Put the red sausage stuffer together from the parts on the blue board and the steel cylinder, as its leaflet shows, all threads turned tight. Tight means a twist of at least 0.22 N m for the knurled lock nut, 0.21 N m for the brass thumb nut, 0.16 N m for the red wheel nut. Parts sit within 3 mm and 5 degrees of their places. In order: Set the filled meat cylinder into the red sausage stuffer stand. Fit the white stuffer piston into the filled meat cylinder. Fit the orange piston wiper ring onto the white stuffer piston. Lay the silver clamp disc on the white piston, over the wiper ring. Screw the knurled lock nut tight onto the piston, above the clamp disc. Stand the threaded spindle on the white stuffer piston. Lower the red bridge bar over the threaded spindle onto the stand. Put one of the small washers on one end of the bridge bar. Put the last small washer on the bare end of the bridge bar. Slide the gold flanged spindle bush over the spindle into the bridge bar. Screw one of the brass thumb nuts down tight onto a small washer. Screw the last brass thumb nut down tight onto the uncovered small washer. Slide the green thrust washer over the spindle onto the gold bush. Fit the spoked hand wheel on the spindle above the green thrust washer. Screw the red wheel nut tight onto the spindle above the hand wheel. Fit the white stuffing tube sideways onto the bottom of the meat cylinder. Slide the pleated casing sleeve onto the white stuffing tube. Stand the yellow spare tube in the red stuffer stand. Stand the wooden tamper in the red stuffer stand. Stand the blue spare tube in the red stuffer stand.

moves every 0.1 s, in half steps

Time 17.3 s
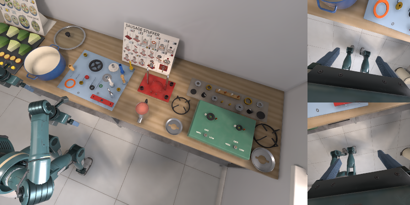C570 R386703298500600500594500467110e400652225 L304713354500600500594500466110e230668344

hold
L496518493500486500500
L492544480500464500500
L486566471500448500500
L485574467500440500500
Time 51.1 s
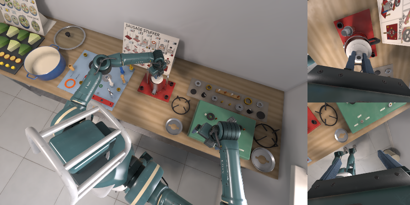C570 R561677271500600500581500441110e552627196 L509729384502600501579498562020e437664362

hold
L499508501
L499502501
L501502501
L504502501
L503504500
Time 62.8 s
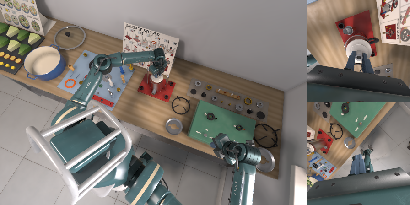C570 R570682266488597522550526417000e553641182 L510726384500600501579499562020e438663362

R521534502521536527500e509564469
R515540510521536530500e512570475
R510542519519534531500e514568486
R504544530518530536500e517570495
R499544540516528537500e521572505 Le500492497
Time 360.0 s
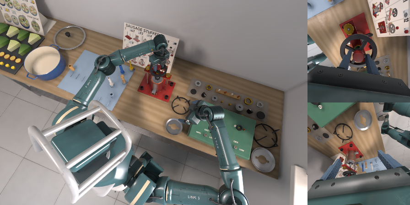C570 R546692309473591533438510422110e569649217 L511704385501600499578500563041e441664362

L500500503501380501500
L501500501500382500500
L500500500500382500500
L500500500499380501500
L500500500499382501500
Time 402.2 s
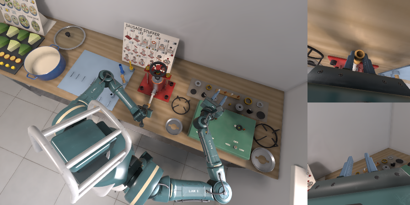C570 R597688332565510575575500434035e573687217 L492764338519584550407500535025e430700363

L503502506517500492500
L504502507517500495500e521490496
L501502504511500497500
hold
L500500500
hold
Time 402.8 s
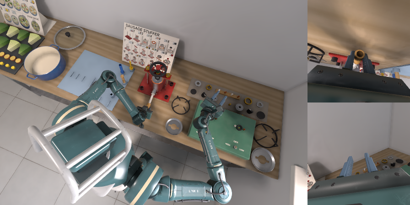C570 R597688332565510575575500434035e573687217 L492764339522578558407500535025e434699362

L501500501
L503500509
L505498520
L509498527499502499500
L512498530
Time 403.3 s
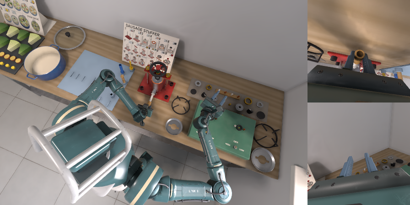C570 R597688332565510575575500434035e573687217 L494764343523579557407501536025e433697363

L512498533499502501500
L512498533499502501500
L511498531
L511498531
L508498526
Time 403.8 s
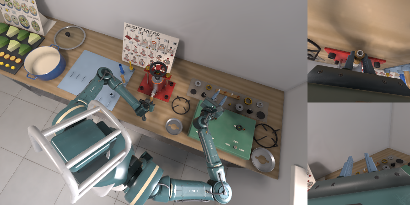C570 R597688332565510575575500434035e573687217 L497764351523579557407500537025e430695365

L507500519500502500500
L504500510
hold
hold
L501502501
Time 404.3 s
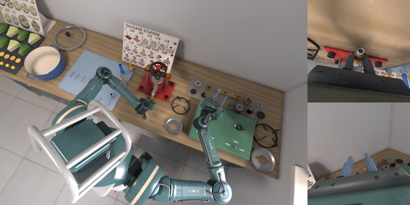C570 R597688332565510575575500434035e573687217 L498764353524579557407500538025e429694365

L501502501500500500517
L501502501
hold
hold
L499498499
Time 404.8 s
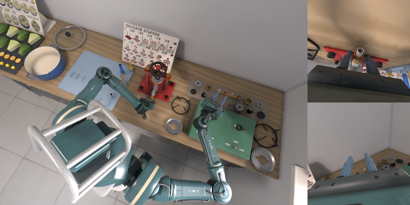C570 R597688332565510575575500434035e573687217 L498764354524579557407500538042e429694365

L495484489
L489466477e506480503
L485452464
L484446463
L489464474
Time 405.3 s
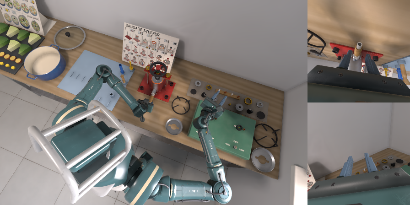C570 R597688332565510575575500434035e573687217 L495755347524579556407501538042e430690366

hold
hold
hold
L487478512501516516500
L474458528502532531500
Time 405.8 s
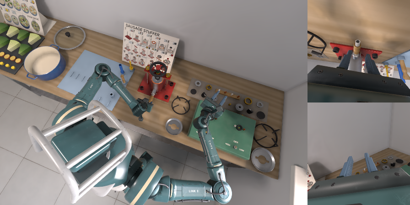C570 R597688332565510575575500434035e573687217 L493750348522580555411493545042e429688366

L469452546505544540500
L469458555503548544488
L469462560503550544500
L469464563503552544500
L469466566502554545500e449442505
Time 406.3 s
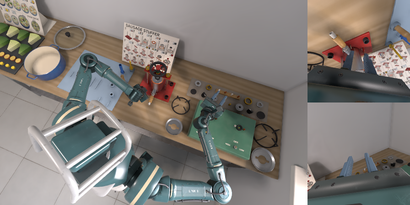C570 R597688332565510575575500434035e573687217 L485739363513586550448463577030e416672370

L471466565501554544500
L472466563499554542500
L471466565496556542500
L472466566495558541500
L472466566496556540500
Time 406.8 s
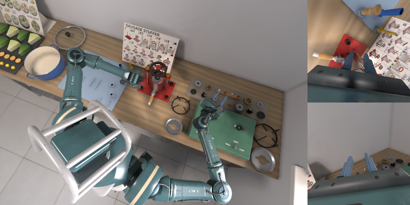C570 R597688332565510575575500434035e573687217 L477730380504590544508456590030e405661370

L471468565495556538500
L471470565492558538500
L470472567491560537500
L469476569491560537500
L468484570489558535500
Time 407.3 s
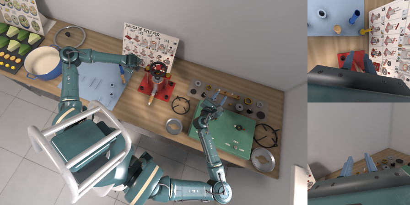C570 R597688332565510575575500434035e573687217 L469723398495593537565475572030e399657369

L468492573488558534500e501494499
L467512576487556532500
L469534577488552528500
L473556562491536520500
L482560542497518508500
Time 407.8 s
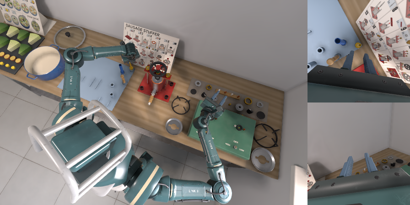C570 R597688332565510575575500434035e573687217 L461731416487594531591499541030e401660370

L491540520500508503500
L498514507
hold
hold
L497518508501500501500
L493536518
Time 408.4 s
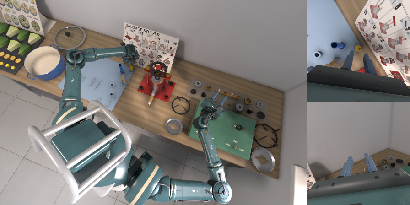C570 R597688332565510575575500434035e573687217 L460735419487594532592500538030e402664370

L490548521
L493546518
L496538513
L497526508
L499514504
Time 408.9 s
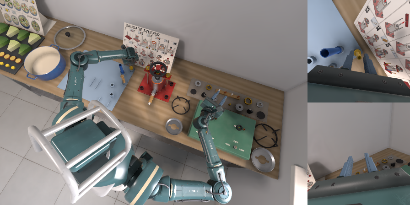C570 R597688332565510575575500434035e573687217 L458746423486594532592500538030e404669371

hold
hold
L500500500500498500470
hold
L500500500500500500500
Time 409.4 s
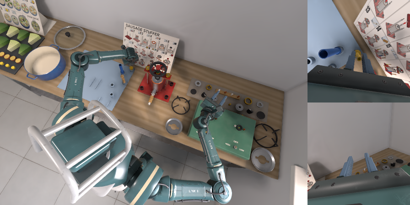C570 R597688332565510575575500434035e573687217 L458747423486594532592500539016e404669371

hold
hold
hold
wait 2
L500476500
L500450497500502500500
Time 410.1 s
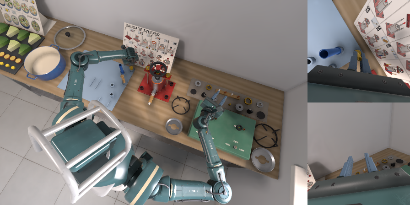C570 R597688332565510575575500434035e573687217 L458745423486594532592500539010e404669371

L506424486499508499500
L513416468497518500500e479454493
L524430441496536501500
L537458417494552500500
L541476407494558500500
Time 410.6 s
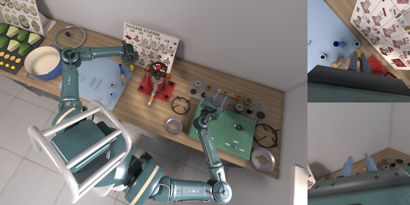C570 R597688332565510575575500434035e573687217 L463728411495594532599500515010e397659369

L541486405497560500500
L543494403499560499500
L544498405501560499500
L547510410501560499500e506494500
L547522419504556499500
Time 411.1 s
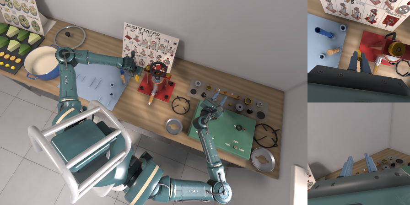C570 R597688332565510575575500434035e573687217 L474726389511594531594500465010e395658368

L541542450504540499500
L530558482501522499500
L516542502500510500500
hold
hold
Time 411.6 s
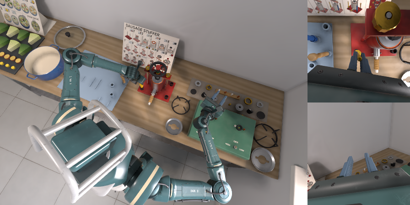C570 R597688333565510575575500434035e573687218 L482736380520594529581501442010e400661370

L500498500
L500500500503498497500
L493508496514498489500
L485514487526500481500
L482516481532500478500
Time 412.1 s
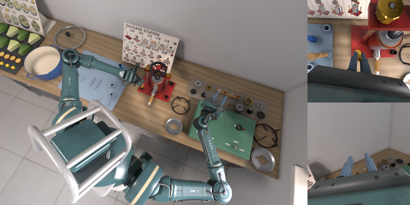C570 R597688332565510575575500434035e573687217 L480737379526589538582500443010e396663370

L485514481532500478500
L492514489519500485500
L499512496
L500512500
L500512500
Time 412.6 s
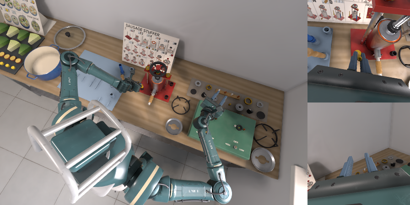C570 R597688332565510575575500434035e573687217 L478740376535579550582500443010e393667370

hold
hold
L501504501500500500500
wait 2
L500502500
L499500499
L497500497
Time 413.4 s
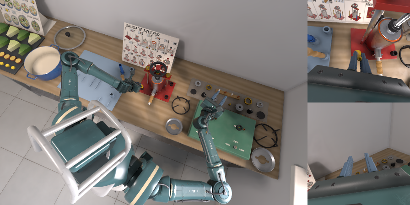C570 R597688332565510575575500434035e573687217 L478741376535579550582500443010e393668370

L496500496
L496500496
L496500496
L499502499499500501500
L501502501497500503500
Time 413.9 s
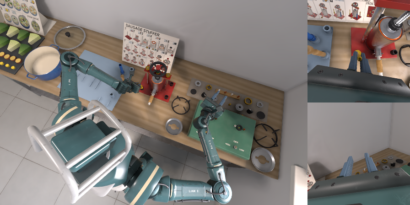C570 R597688332565510575575500434035e573687217 L477741375535579550582500443010e392668370

L506502506491500508500
L507502510486500511500
L508502511484500512500
L508504511486500511500e517482500
L507504513484500510500
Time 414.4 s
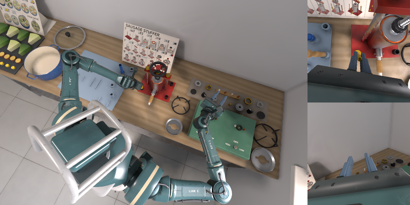C570 R597688332565510575575500434035e573687217 L479742377528587540582500443010e396665370

L508504514484500510500
L510502513486500511500
L510502513487500510500
L507502507491500505500
hold
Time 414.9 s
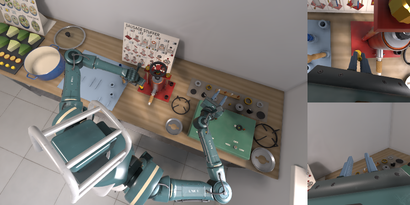C570 R597688332565510575575500434035e573687218 L481742380520594529582500443010e400663370

hold
hold
L501506501
L501512501
L500514500
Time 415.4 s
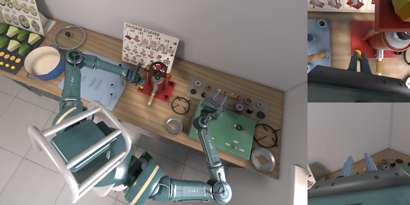C570 R597688332565510575575500434035e573687218 L481744380520594529582500443010e401664370

L500512500
hold
L501502501
hold
hold
L500502500500500500520
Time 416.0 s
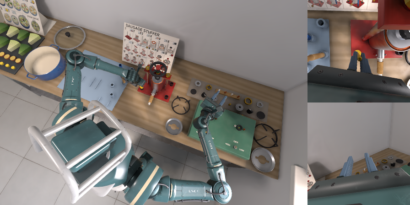C570 R597688332565510575575500434035e573687218 L481745380520594529582500443010e401665370

hold
hold
hold
hold
hold
L499490499
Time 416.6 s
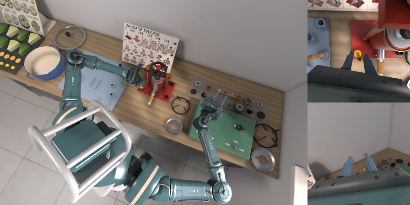C570 R597688332565510575575500434035e573687218 L481745380520594529582500443030e401665370

L493470493
L489450486
L485436479
L488446481
L495472491
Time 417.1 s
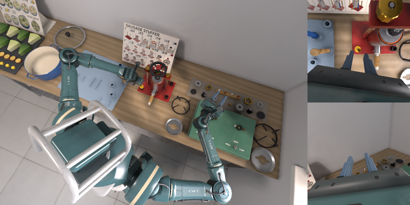C570 R597688332565510575575500434035e573687218 L479734377521593529582500443030e396660369

hold
hold
hold
L482494498501484501500
L462488498504466504500
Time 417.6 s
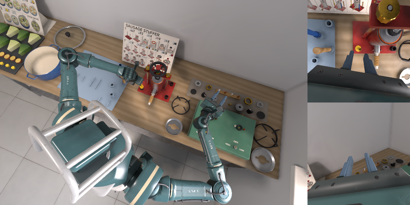C570 R597688332565510575575500434035e573687217 L477732377519594530584500446030e396659369

L452494502507456504500
L452508508508452503508
L452518510511450503500e506498500
L452520510513450502500
L452520510514450500500
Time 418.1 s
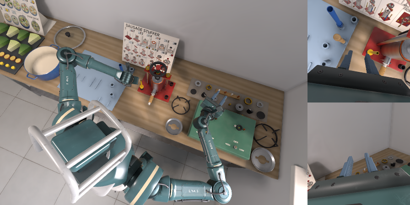C570 R597688332565510575575500434035e573687218 L464734378500591542599506487038e395658368

L452522510516450499500
L452526513518452499500
L452528516520454498500
L456534520520458498500
L461536523517466497500
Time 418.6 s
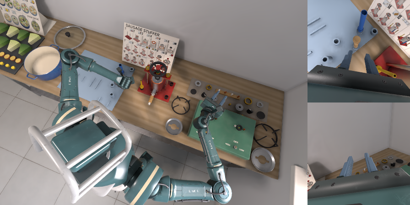C570 R597688332565510575575500434035e573687218 L452741382481583552595502530038e396663370

L477524517511482497500
L491508505504494499500
hold
L501500499
L500504503
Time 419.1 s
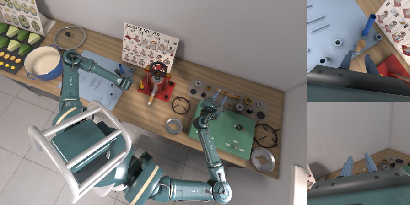C570 R597688332565510575575500434035e573687218 L449744384477581555592500539038e396665370

L497520514
L492540527499500501500
L488552534e494536503
L485554537e486538503
L487544529e490528501
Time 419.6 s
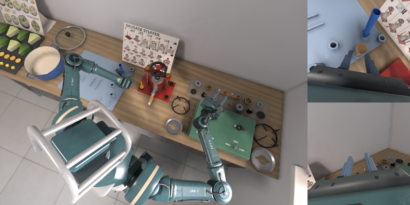C570 R597688332565510575575500434035e573686217 L447753390477581554592501538038e395672370

L491530520e499512499
L498516510
hold
hold
L499500499500500500462
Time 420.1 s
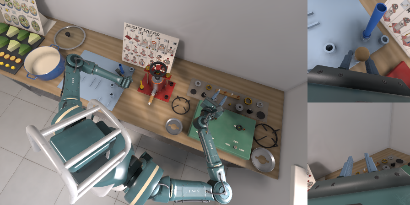C570 R597688332565510575575500434035e573686217 L445758394477581554592501538038e395673370

hold
hold
hold
hold
hold
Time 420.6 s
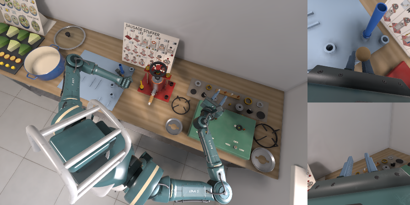C570 R597688332565510575575500434035e573686217 L445758393477581554592501538019e395673370

hold
hold
L500474500
L497448497
L490430479
L482430456
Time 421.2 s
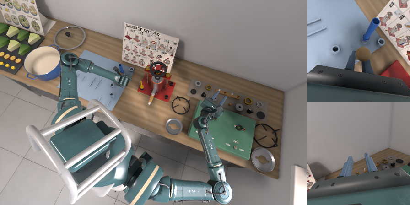C570 R597688332565510575575500434035e573686217 L444749392477581554592500538019e391669370

L474446439
L473470434
L481488457
L493498484
hold
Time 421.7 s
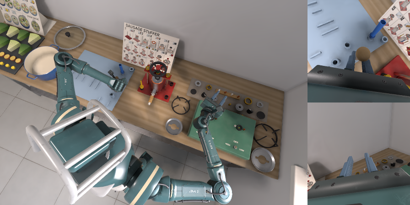C570 R597688332565510575575500434035e573686217 L440741380477581554592501538019e386667368

hold
hold
B501498500
B502494500
B503490500
B504485500
